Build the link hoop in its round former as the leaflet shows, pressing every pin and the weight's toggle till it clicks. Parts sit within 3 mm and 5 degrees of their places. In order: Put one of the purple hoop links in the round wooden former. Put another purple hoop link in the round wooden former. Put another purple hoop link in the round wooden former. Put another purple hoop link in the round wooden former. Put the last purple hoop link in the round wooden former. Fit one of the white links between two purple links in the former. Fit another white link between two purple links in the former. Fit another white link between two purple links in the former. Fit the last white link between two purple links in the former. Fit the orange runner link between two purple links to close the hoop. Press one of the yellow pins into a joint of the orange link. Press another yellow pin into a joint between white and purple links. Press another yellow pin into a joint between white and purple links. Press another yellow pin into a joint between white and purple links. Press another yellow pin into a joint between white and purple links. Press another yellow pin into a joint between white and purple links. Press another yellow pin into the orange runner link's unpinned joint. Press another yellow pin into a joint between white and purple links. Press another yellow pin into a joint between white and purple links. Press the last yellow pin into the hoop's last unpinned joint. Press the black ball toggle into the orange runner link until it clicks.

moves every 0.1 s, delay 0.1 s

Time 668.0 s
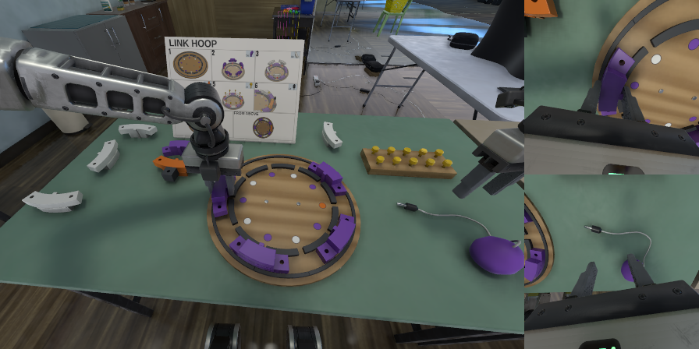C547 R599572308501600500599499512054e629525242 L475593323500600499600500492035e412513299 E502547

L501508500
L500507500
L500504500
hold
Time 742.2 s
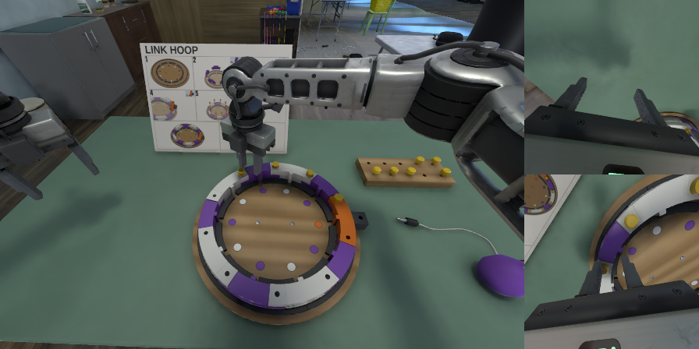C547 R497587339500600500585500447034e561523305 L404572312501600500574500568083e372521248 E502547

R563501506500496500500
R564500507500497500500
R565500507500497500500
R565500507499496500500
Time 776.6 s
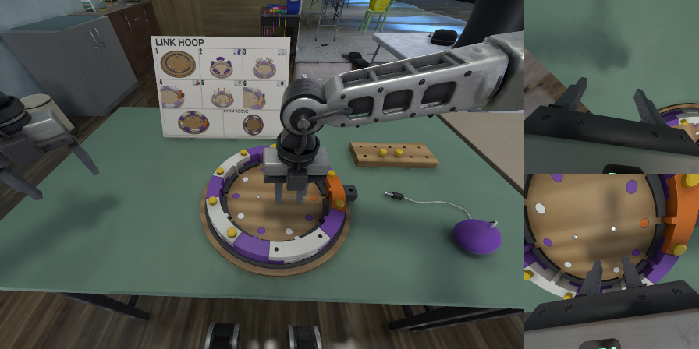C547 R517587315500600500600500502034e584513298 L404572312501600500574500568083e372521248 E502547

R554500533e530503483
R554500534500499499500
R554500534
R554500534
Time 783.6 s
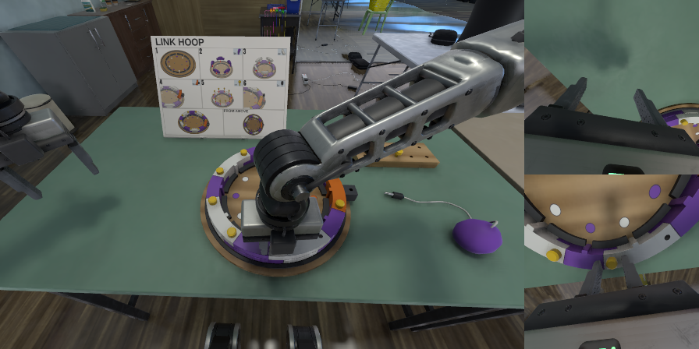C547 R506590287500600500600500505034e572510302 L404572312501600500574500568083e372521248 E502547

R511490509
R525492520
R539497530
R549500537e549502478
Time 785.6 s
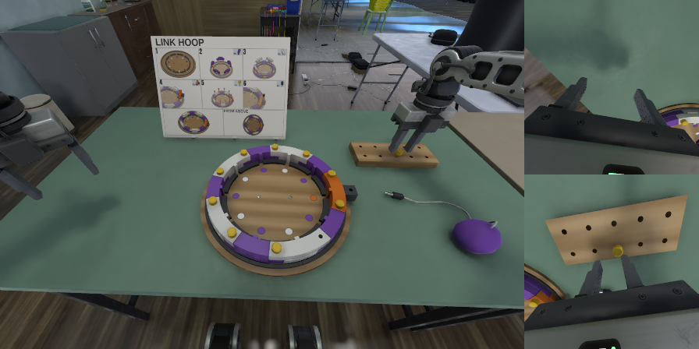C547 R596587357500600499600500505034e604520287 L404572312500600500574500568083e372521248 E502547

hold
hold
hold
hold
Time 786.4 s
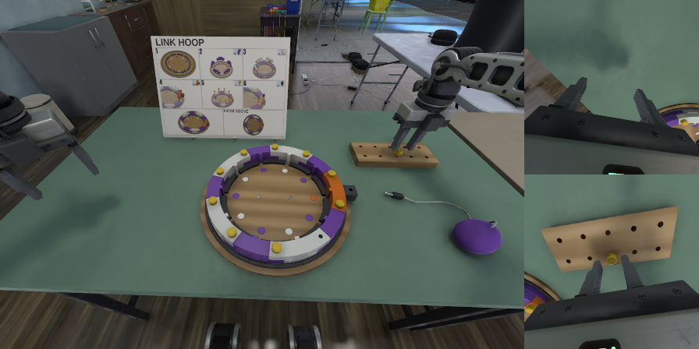C547 R598589360500600500600500505034e603522289 L404572312500600500574500568083e372521248 E502547

R500507500500500500466
hold
hold
hold
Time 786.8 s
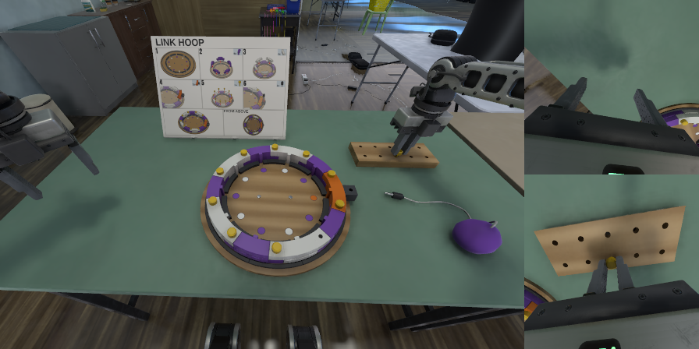C547 R598592360500600500600500505017e602523289 L404572312500600500574500568083e372521248 E502547

R500499500
R500491500
R500480500
R497469497
R492464492
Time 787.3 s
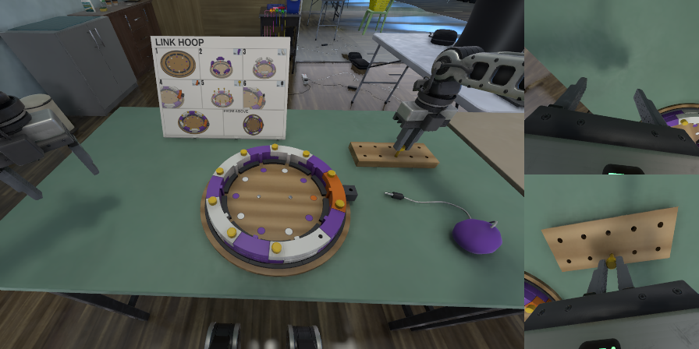C547 R598586360500600500600500505017e603521288 L404572312500600500574500568083e372521248 E502547

R478472479
R464484466e518483479
R455494458
R452498455
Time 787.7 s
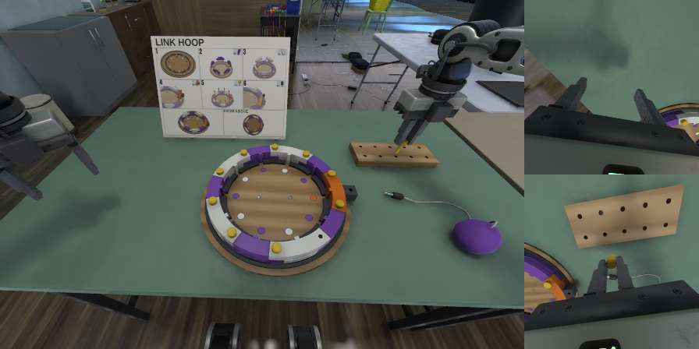C547 R587576349501600501600499505017e608514282 L404572312501600500574500568083e372521248 E502547

R451501454
R451501455
R451501455
R451500454e497492501
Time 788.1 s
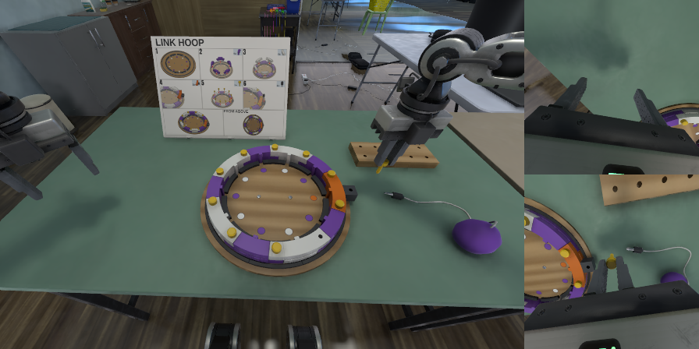C547 R566576330501600501600499505017e613512276 L404572312500600500574500568083e372521248 E502547

R451501454e492490506
R451501454
R451501455
R452500456
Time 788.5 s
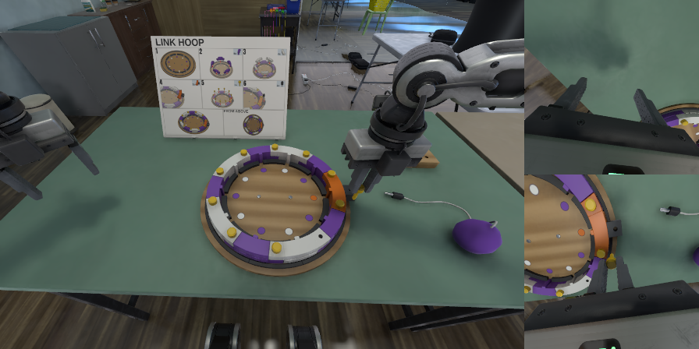C547 R546576310501600501600499505017e610508278 L404572312500600499574500568083e372521248 E502547

R457501461
R466504468
R479509481
R490513492e491500508
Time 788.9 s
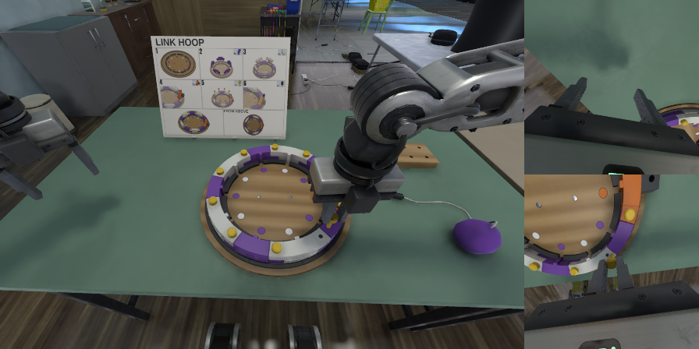C547 R530577295501600501600499505017e600504286 L404572312500600500574500568083e372521248 E502547

R496510497
hold
hold
hold
R500502501
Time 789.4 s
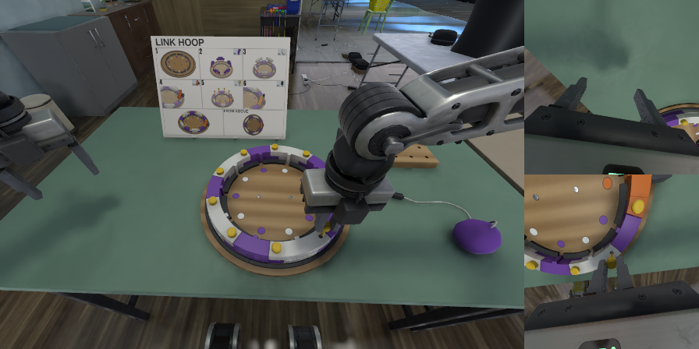C547 R528580294500600500600500505017e597504288 L404572312500600500574500568083e372521248 E502547

R500505501
R500511500
R500517500
R500519500
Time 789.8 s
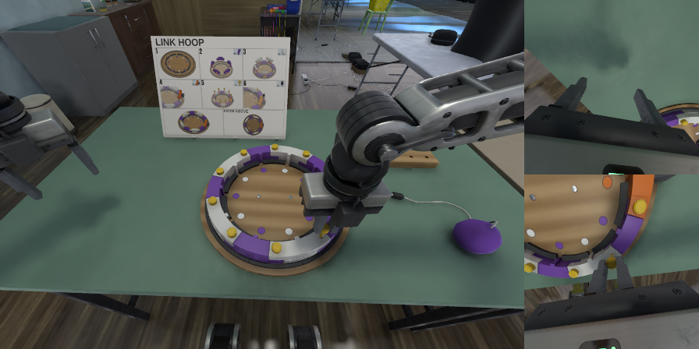C547 R528583294500600500600500505017e597506289 L404572312500600500574500568083e372521248 E502547

R500517500
R500517500
R500518500
R500513500
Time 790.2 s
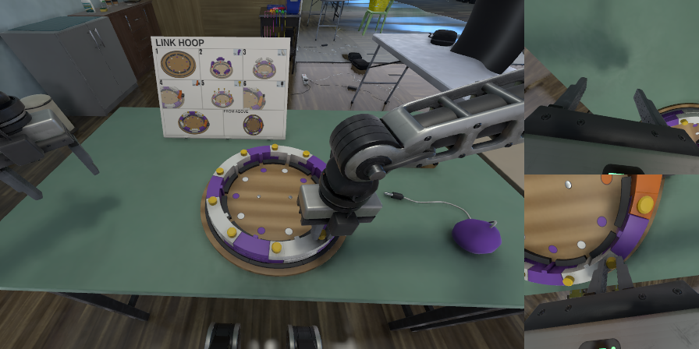C547 R528590294500600500600500505017e596509291 L404572312500600500574500568083e372521248 E502547

hold
hold
R499504500
R499500500500500501517
R499499500
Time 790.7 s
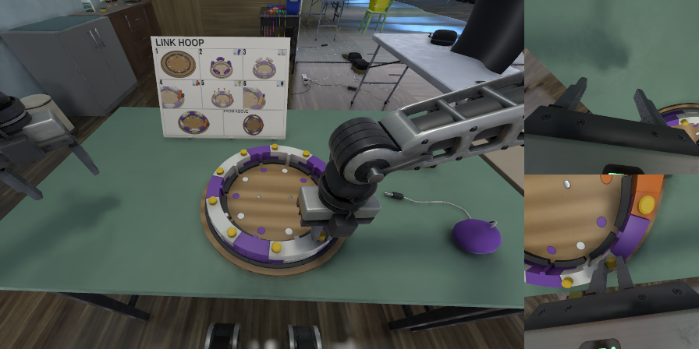C547 R528590294500600501600500505023e596510291 L404572312500600500574500568083e372521248 E502547

R500499500500500500500
hold
R500498500
R500491500
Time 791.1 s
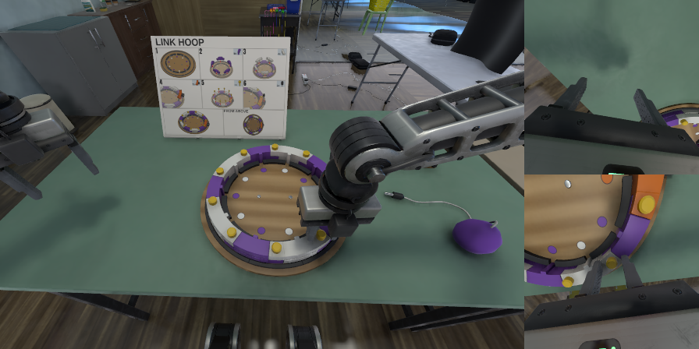C547 R528589294500600501600500505034e596510291 L404572312500600500574500568083e372521248 E502547

R504484502501498501500
R519487509504492503500
R535495516508484505500e544505463
R547501521511478507500e554514447
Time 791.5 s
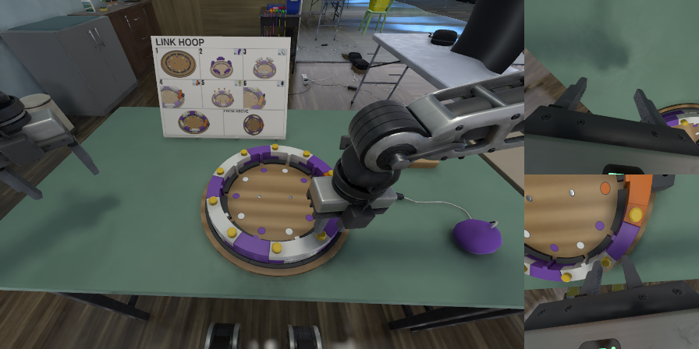C547 R534585297497600504599502513034e601508287 L404572312501600500574500568083e372521248 E502547

R552504524512476508503e553523436
R554506525512475509500e547529429
R555506525513474509500
R553505524513475508500
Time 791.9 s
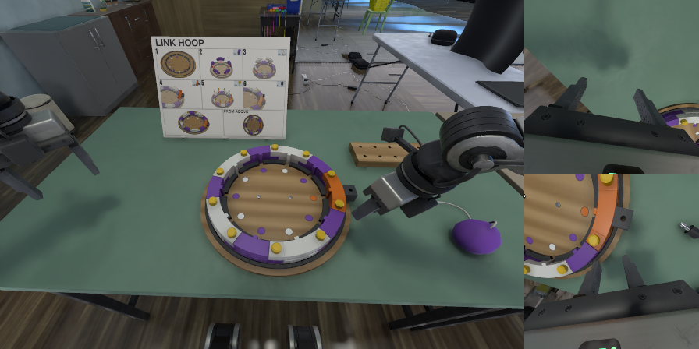C547 R555587307480596518587509548037e623518261 L404572312501600500574500568083e372521248 E502547

R551505522513476507500
R549504522513476507500
R549504521512476507503
R545504520511478507500
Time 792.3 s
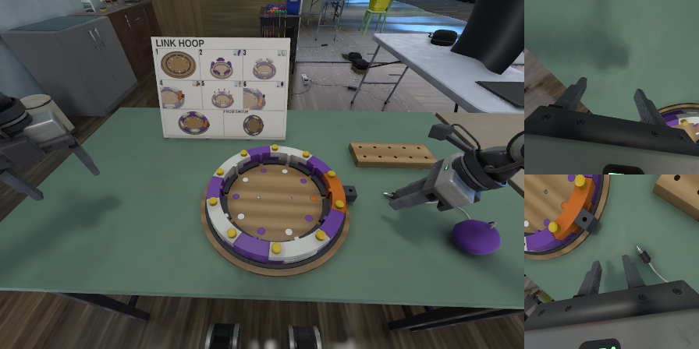C547 R577589317461589524564507576037e629526240 L404572312501600500574500568083e372521248 E502547

R539504517510481506500
R525506513508486504500
R511509509505491502500
R503508505
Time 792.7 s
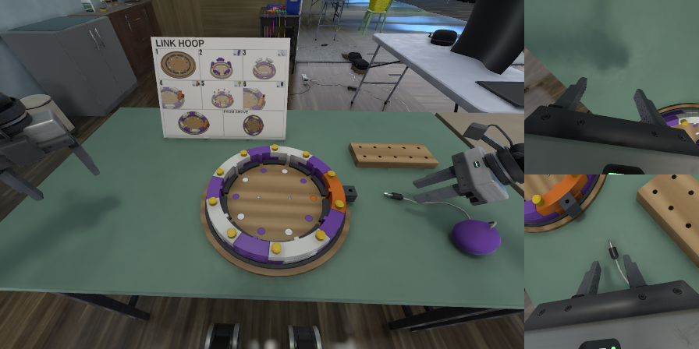C547 R591591323448582524544501590040e629527240 L404572312500600500574500568083e371521248 E502547

R501504502501499500500
hold
hold
R496503502500495499500
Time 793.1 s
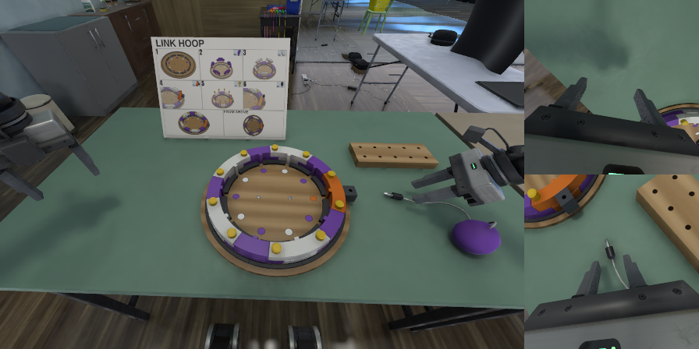C547 R592593324447582524542500591040e629527242 L404572312500600500574500568083e372521248 E502547

R492507503500491499500
R490511504499491500500
R490513504499494500500
R491512503
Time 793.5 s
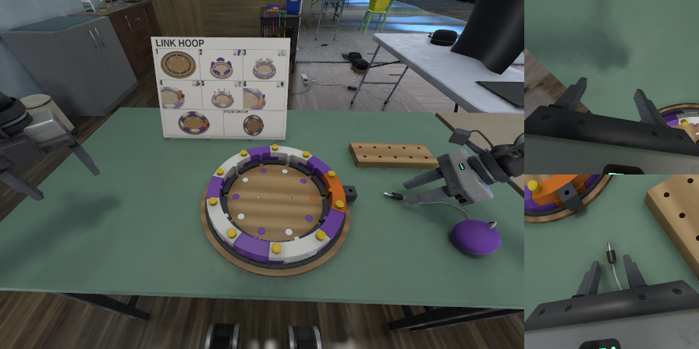C547 R588596325446582518532501595040e628527247 L404572312500600500574500568083e372521248 E502547

R493509502e498497508 Le501500500
R496506501
R498502501501500500460
hold
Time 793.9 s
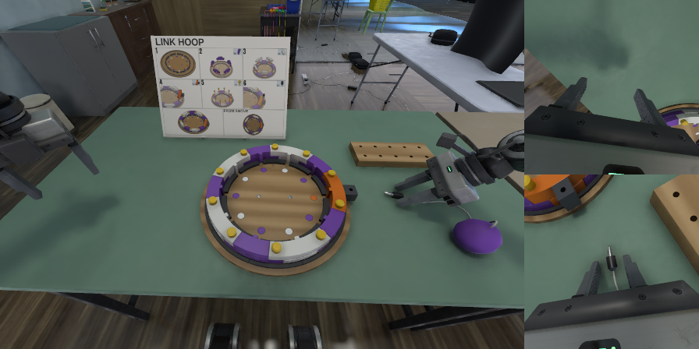C547 R586599326446582517531500595022e627526251 L404572312500600500574500568083e372520248 E502547

hold
hold
R500499500
R500490500500500499500
R497480500499499496500
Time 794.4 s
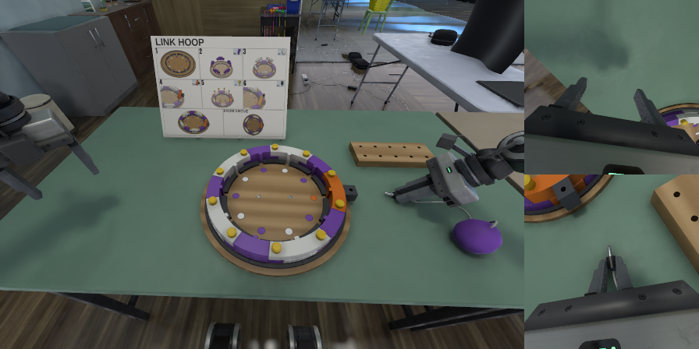C547 R586598326446582518531500595015e627525250 L404572312500600500574500568083e372520248 E502547

R486477498497496484500
R476479497497492470500e493485521
R471481498497490460500e483476541
R470482498497491457500e471468556
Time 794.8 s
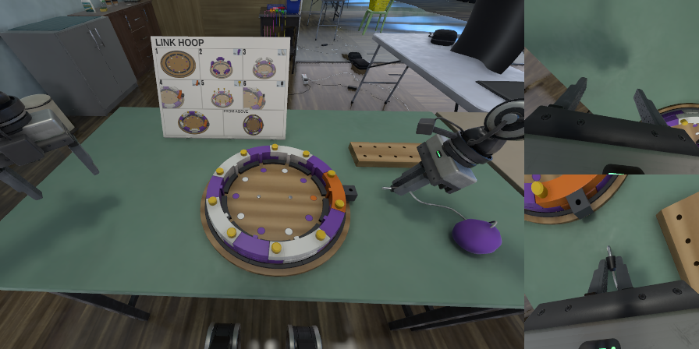C547 R577589325479597510519494598015e624519259 L404572312500600500574500568083e372521248 E502547

R473484498497492459500e459464561
R474486498497492462500e447463560
R474488498497492463500e433466559
R472489499496491461500
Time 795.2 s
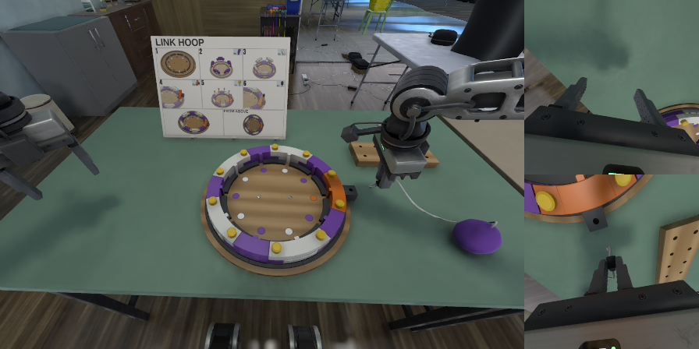C547 R567583324529595507505491599015e610507278 L404572312500600500574500568083e372521248 E502547

R471490499496491461500
R472493499497492464500
R477497499498493471500
R484504499498495482500
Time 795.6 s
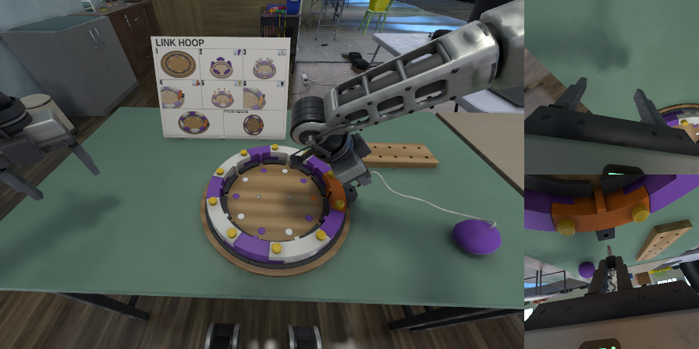C547 R556580324574567510489497599015e576502298 L404572312500600500574500568083e372521248 E502547

R492507500499497491500
R497505500
R500502500500500499500
R500500500
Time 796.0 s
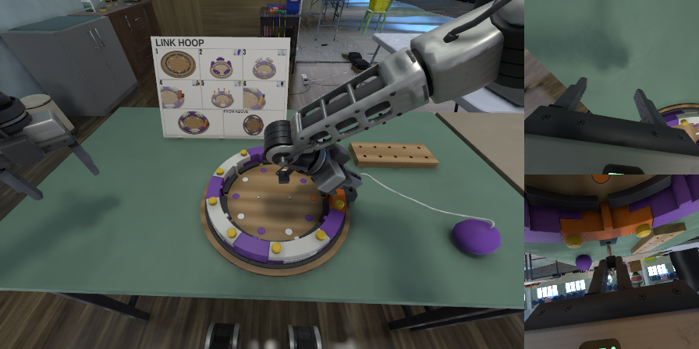C547 R552582324581557512485500599015e563506302 L404572312500600500574500568083e372521248 E502547

hold
hold
hold
hold
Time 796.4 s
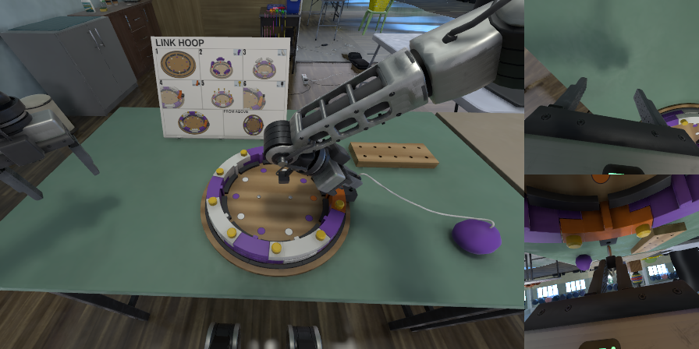C547 R552582324581557512485500599015e563506302 L404572312500600500574500568083e372521248 E502547

hold
hold
hold
hold
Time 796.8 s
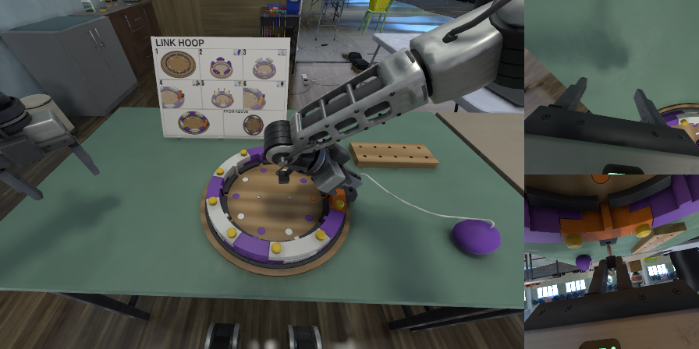C547 R552582324581557512485500599015e563506302 L404572312500600500574500568083e372521248 E502547

R500502500
R501505501
R501509501
R500513501
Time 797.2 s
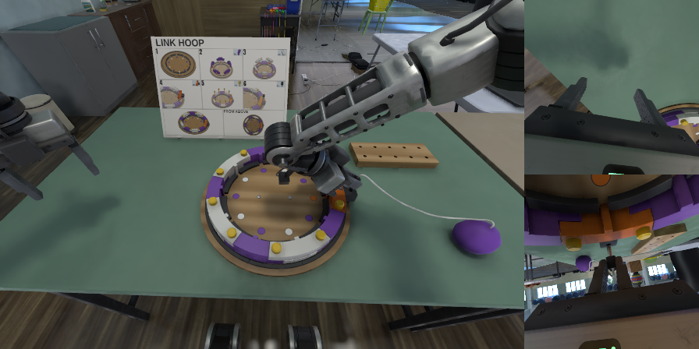C547 R553584324581557512486500599015e562507302 L404572312500600500574500568083e372521248 E502547

R500514500
R500512500
R500511500
R500511500
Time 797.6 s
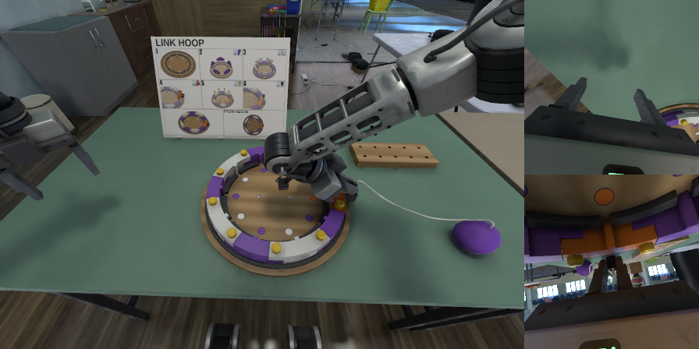C547 R553588324582556512486500599015e561510303 L404572312500600500574500568083e372521248 E502547

hold
R500510500
hold
hold
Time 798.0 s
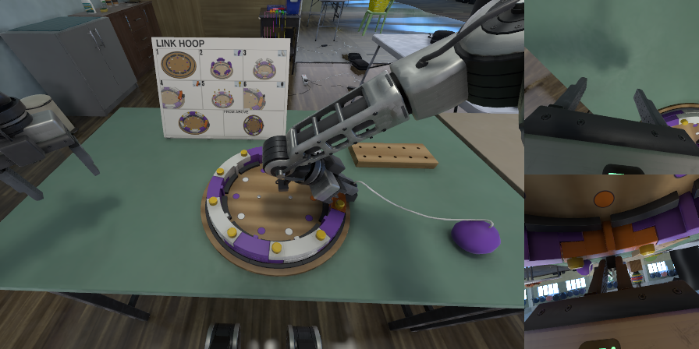C547 R553588324583555512486499599015e560511304 L404572312501600500574500568083e372521248 E502547

hold
hold
hold
R500505500
